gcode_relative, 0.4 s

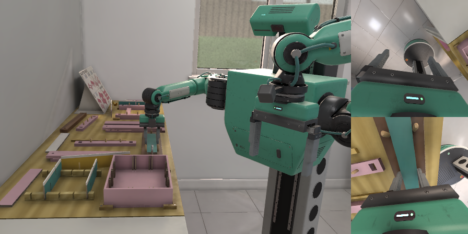R 188 -548 32, 0 0 -100, -83 55 0, 42. L 433 251 275, 0 0 -100, 0 -100 0, 110. Base. Camera 964 573 506, -61 -75 -25, -78 62 4

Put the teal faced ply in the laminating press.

T1 G91 G1 X0.0 Y0.0 Z0.0 A0.0 B0.0 C0.0 S56.9
